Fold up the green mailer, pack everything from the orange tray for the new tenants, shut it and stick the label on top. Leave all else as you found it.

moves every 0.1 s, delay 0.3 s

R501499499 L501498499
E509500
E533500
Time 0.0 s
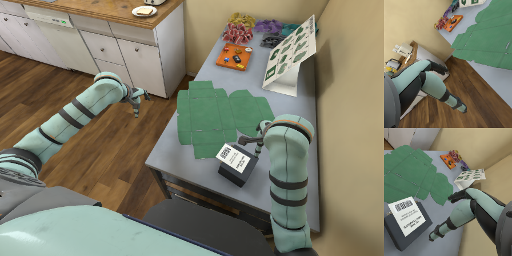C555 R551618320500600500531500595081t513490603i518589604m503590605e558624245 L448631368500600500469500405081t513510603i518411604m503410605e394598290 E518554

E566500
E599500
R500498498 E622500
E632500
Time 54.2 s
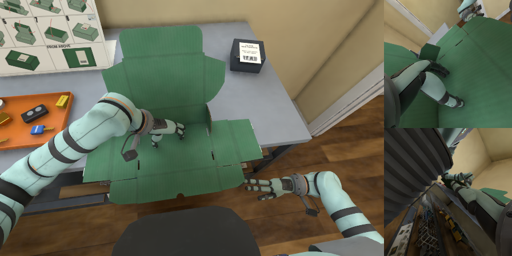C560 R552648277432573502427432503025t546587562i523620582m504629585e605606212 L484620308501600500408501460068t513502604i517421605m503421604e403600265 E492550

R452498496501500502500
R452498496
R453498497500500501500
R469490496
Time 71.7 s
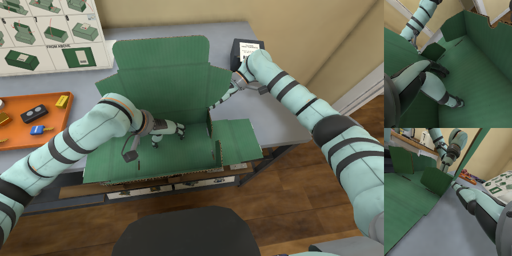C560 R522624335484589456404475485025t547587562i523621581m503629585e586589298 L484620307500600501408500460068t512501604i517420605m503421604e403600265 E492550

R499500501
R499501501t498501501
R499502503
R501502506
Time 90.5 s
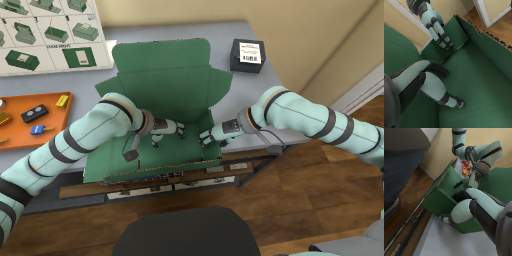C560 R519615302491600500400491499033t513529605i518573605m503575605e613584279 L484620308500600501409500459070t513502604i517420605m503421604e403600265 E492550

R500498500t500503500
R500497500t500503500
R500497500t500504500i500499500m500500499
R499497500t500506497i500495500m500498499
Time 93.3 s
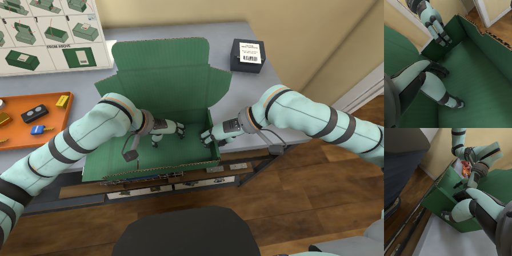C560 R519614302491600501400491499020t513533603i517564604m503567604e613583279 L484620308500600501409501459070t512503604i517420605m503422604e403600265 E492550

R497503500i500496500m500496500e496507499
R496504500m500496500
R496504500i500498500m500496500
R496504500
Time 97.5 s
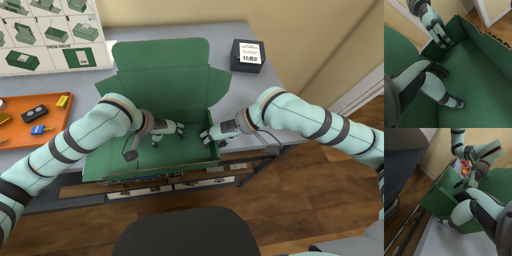C560 R518616302490600500400490500028t512521604i518561605m501562605e612586279 L484620308500600501409501459070t512503604i517420605m503422604e403600265 E492550

hold
R499491500
R499476500
R500466501
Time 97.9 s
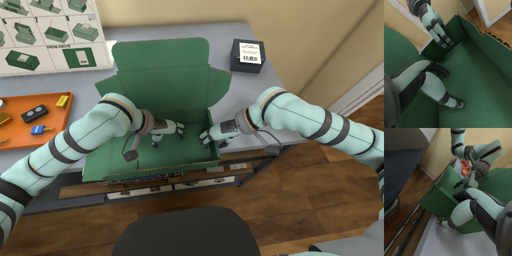C560 R518616302490600500400490500030t513518605i518561605m503561605e612586279 L484620308500600501409501459070t512503604i517420605m503422604e403600265 E492550

R500464501500499499500
R504472505500496496500
R510487512500492492500
R510496512500491492500
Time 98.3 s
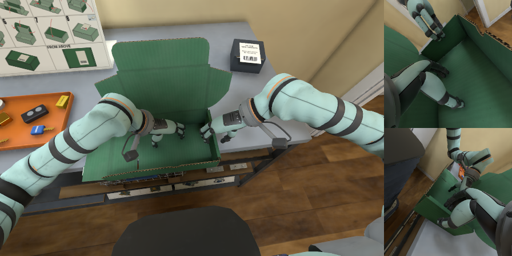C560 R518605302490600500400490499030t513518605i518561605m503561605e613580283 L484620308500600501409501459070t512503604i517420605m503422604e403600265 E492550

R505499506
hold
R500499500500500499500
hold
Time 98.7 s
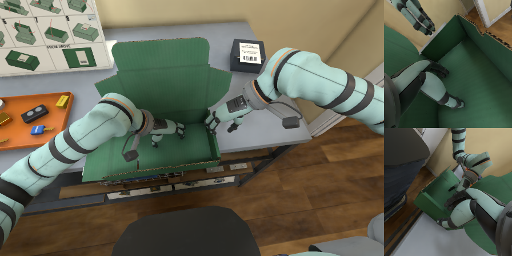C560 R522600306500600500401500489030t513518605i518561605m503561605e612571288 L484620308500600501409501459070t513503604i517420605m503422604e403600265 E492550

hold
R499503500
R499508500
R499510500
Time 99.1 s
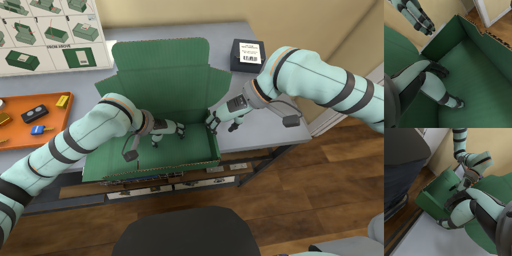C560 R522600306501600500401501489030t513518605i518561605m503561605e612570289 L484620308500600501409501459070t512503604i517420605m503422604e403600265 E492550

R499510499e499511496
R500511499
R501514500
R501514500i501502502
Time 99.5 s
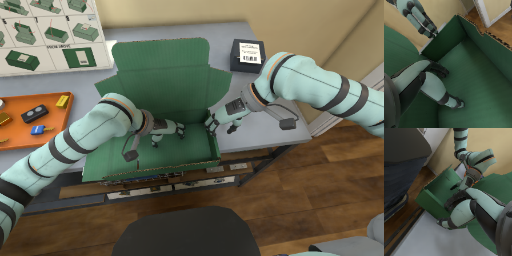C560 R522603307500600500401500489030t513518605i518560605m503561605e611572288 L484620308500600501409501459070t512503604i517420605m503422604e403600265 E492550

R502513500500500498500m500502502
Ri501504503
Ri501505503m500504503
hold
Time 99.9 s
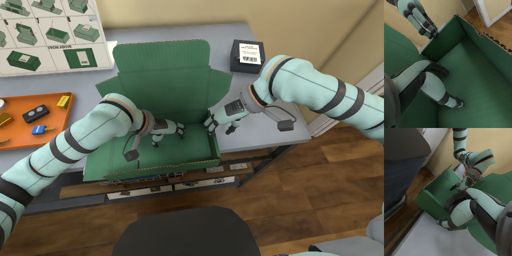C559 R521604307498600500401498489028t513518605i517558603m503559603e611575288 L484621309500600501409500459070t512502604i517419605m503421604e403601266 E492550

Ri501506503m500505503
hold
R502506500t500506500i501497501m500497501
R502493500i500495500m500495500
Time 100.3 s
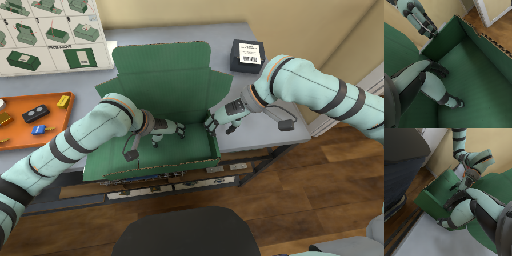C560 R521603307498600500401498490028t513518605i517558605m503559605e611575288 L484620309500600501409500459070t512502604i517419605m503421604e403601266 E492550

R505483503500499500500t500506500i500492500
R511478509499499507500t500505499i500492499m500494499
R517481514498498512500t500505500i500493500m500495500
R521487518498497515500i500493499m500495500
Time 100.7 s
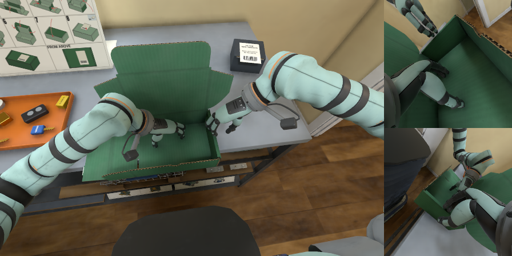C560 R522601307499600499401499489021t513522605i518555606m503556606e612573288 L484620308500600501409501460070t513503604i517420605m503422604e403600265 E492550

R523491521497497517500t500503500i500494500m500495500e510514479
R523492522497498518500t500505500i500494500m500495500e504518483
R519493522497498518500t500505500m500495500
R513495523497497517500t500505500m500495500
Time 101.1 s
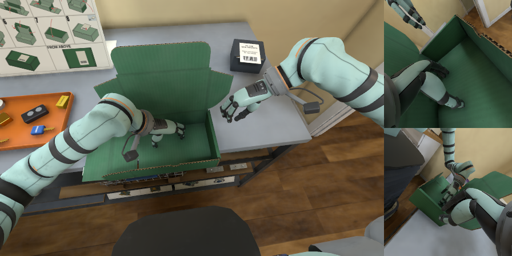C560 R529594313479598496403479486009t513527605i518547606m503550605e617571282 L484620308500600501409501459070t512503604i517420605m503422604e403600265 E492550

R506497526497497517500t500505500m500495500
R499499528497497517500t500505500
R489499528498498516500t501511496i499492497m500497498
R478499526498499513500t503525488i498483492m501492495
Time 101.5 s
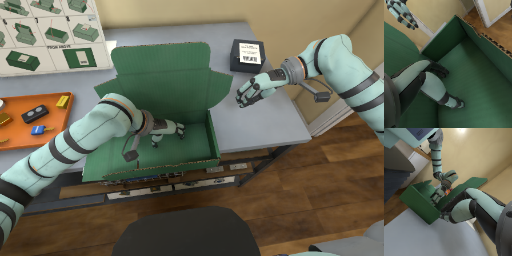C560 R536591323454588490413453484000t513532605i518542606m503544605e617579277 L484620308500600501409501459070t512503604i517420605m503422604e403600265 E492550

R468499522499499508500t503526487i498482491m501492495e464518523
R461498517t503520490i498485493m500494497e464515522
R472497505500501500500t502510495i499492496m499497499
R496497489500503500500t501501499i500498499m498500501
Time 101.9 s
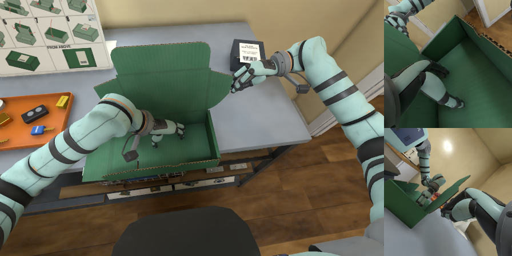C560 R529590335436575485426434483000t512538604i518541605m504541604e607587284 L484620308500600501409501459070t512503604i517420605m503422604e403600265 E492550

R510498478500504500500t500499500i500499500m499501501
R511498473500505500500i500499500
R506499473500508501500t500501499
R499500475500513502500
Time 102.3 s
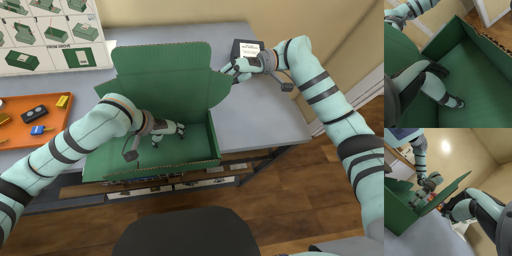C560 R522589334435575486427433485000t512537603i519542605m503541605e600591287 L484620308500600501409501460070t513503604i517420605m503422604e403600265 E492550

R493499476500516502500
R487499477500516503500
R481498481500516503500m501500500
R476498487500517503500t501502499
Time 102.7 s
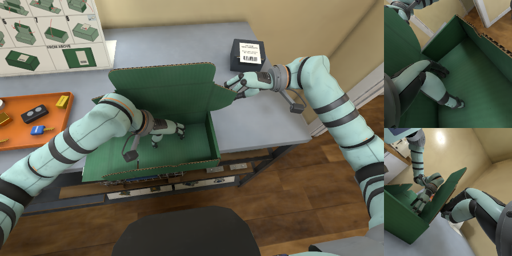C560 R524589323433574497426433497000t511535603i518541605m503541605e608595274 L484620308500600501409501460070t512503604i517420605m503422604e403600265 E492550

R474498494500517503500m501499499
R473498500500517502500
R474498505501517502500
R475498509501517502500m500502501
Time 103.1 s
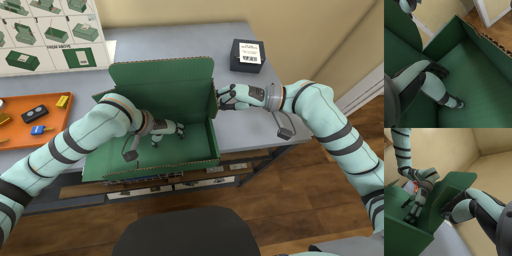C560 R516589317432571516430430516000t511534603i518540605m504541605e610600263 L484620308500600501409501459070t512503604i517420605m503422604e403600265 E492550

R478500513501517502500
R481502517501518502500
R486503515501514501500
R493502508500507500500
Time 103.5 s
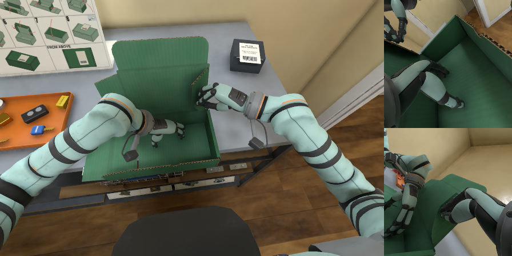C560 R506588321436569534439427532000t512534603i519541605m504540604e602608262 L484620308500600501409501459070t512503604i517420605m503422604e403600265 E492550

hold
Ri500499499
hold
hold
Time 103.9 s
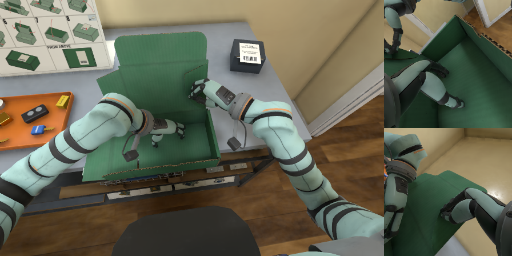C560 R502589326441567544446426540000t512534603i519541605m504540604e587618260 L484620308500600501409501459070t512503604i517420605m503421604e403600265 E492550

Ri499499500
Ri499498500
hold
hold
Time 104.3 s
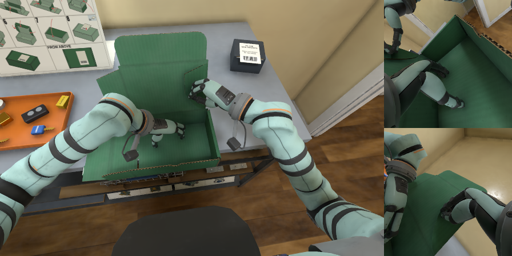C560 R502589326441567544446426540000t512534603i519542605m504540604e587618260 L484620308500600501409501459070t512503604i517420605m503421604e403600265 E492550

hold
hold
R498500501
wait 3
R505499494500493499500
R511497487499486499500e538477508
R515497487499484498500i500498499e544469509
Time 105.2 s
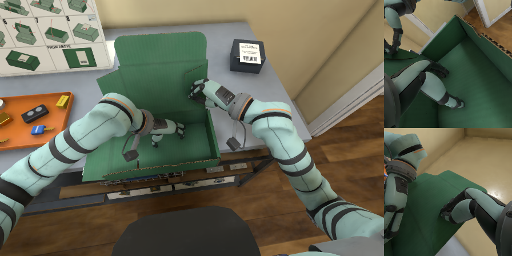C560 R502589326441567544446426541000t512534603i518541605m504540604e587618260 L484620308500600501409501459070t512503604i517420605m503422604e403600265 E492550

R516499488499484498500
R518500491498484498500
R520501494498484498500 L499507499
R522501497499485499500 L499498499
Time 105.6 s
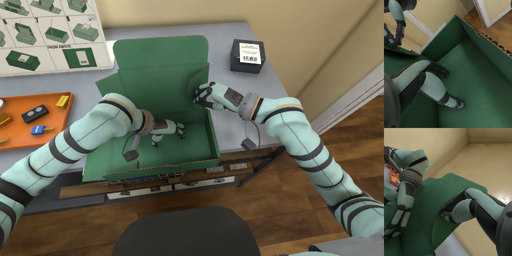C560 R506588321436569534439427531000t512534603i518541605m504541605e600610262 L484620308500600501409501460070t512503604i517420605m503422604e403600265 E492550

R524500498499486499500 L499487499
R527498494500491499500 L500477499
R528498490t500503499 L500474498t500501500
R518498491 L500483498
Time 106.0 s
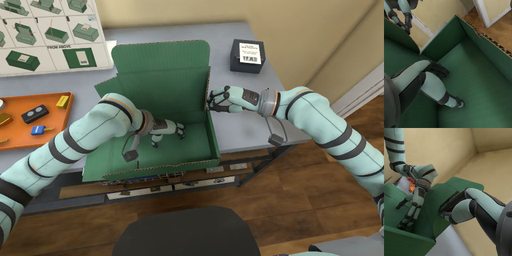C560 R515589317432571518432429518000t512534603i519541605m504541605e614595263 L484620308500600501409500460069t513502604i517420605m503421605e403600265 E492550

hold
Rt500503500
R499500501
L499499499t500499500
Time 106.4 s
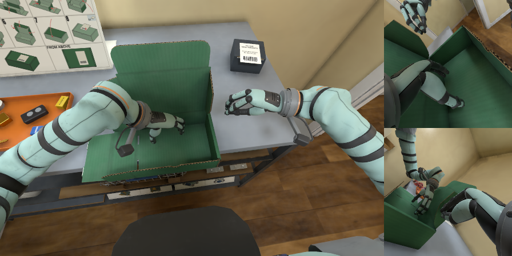C560 R525589314431571513430430512000t512535603i519541605m504541605e619593256 L484611307500600501409500460070t513502604i517420605m503420605e401594270 E492550

Ri499497499
R500499497
L499499498
hold
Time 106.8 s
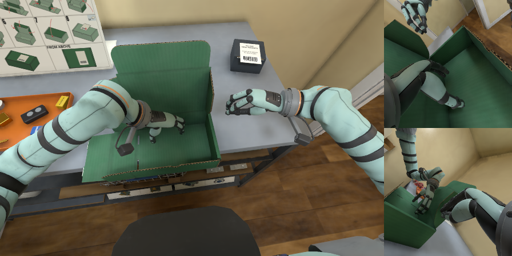C560 R525589314431571512430430512000t512535604i519542605m504542605e619593255 L484611307500600500409500460070t513502604i517420605m503420605e401594269 E492550

R500499499
hold
hold
R505501483499495495500t500499500i500501501m500503501 L487485494501501497500t500494500i500506500m500505500e488497493
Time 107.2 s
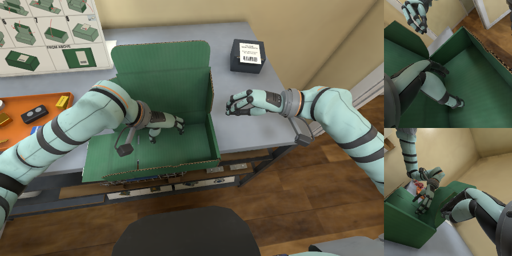C560 R526589313431571512430430512000t511535604i518541605m504542605e619593255 L484611307500600500409500460069t513502604i517420605m503420605e401594269 E492550

R506503468498491488500t500484502i501516503m499513502 L472473488502503495500e474492483
R488505471498494485500t500468501i502531502m499529502 L460476483503504493500t500494500i500506500m500505500e465493469
R467508481497498483500t501465500i500533500m500531500 L453484481503504492500t500494500i500506500m500505500e462496456
R456509489497500482500i499525498e488478557 L450488481503505492500t500494500i500506500m500505500e464496449
R452509492498502483500i499517497m501515498e471493562 L450490484502505492500t500495500i500506500m500505500e470494447
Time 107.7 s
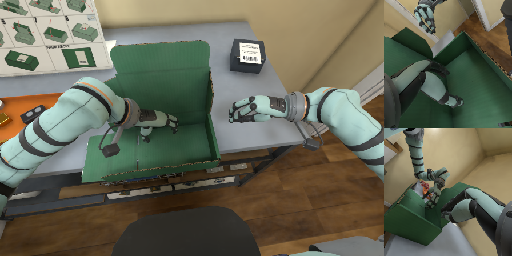C560 R527590306437577507423436508000t511532604i518544606m504545606e622588253 L478606305504600502408504461062t513498604i517424605m503423605e395593265 E492550

R451509492499503483500i499509497m500508499e456506562 L451499494502502493500t500495500i500506500m500505500e480498452
R453510493499504483500e445509559 L452509506501500495500t500495500i500505500m500505500e490502462
R461516496498505483500e446508547 L453515513501499497500i500505500m500505500e496504474
R471524499498505484500 L456518518501498498500t500496500i500505500m500505500e500505484
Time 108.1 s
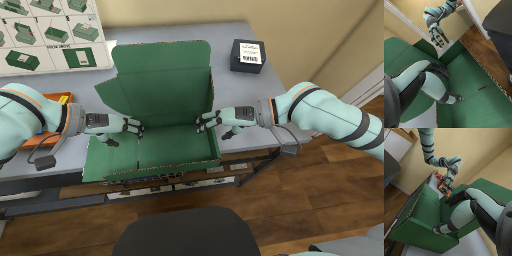C560 R511595301459591503410459510064t512499605i518575607m504576606e618580275 L458600298517598506407518468049t513492604i517431605m503429605e380590244 E492550

R484532502498505485500 L464518526501498497500t500496500m500505500e505508500
R496536504498505486500 L474516535502497496500t500496500i500504500m500505500e510511514
R501532504498504490500 L484514543502496496500t500496500i500504500m500505500e515512526
R502525503499503494500 L494512546503496495500t500496500i500504500m500505500
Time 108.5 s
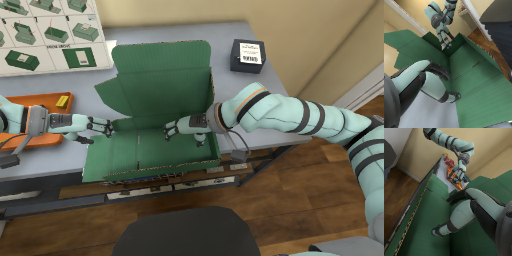C560 R495604299484599502403483518071t512497604i518580605m503580605e596584295 L438606303524597509409525467039t513487604i517437605m503434605e378592231 E492550

R502518501500501497500 L512510540505497491500t500496500i501504500m500505500
R501513499 L529509530506498488500t500496500i501504500m500505500
R501509498 L542506518506499489500t500496500i500504500m500505500
Rm500501501 L545503509504499493500t500496500i500504500m500505500
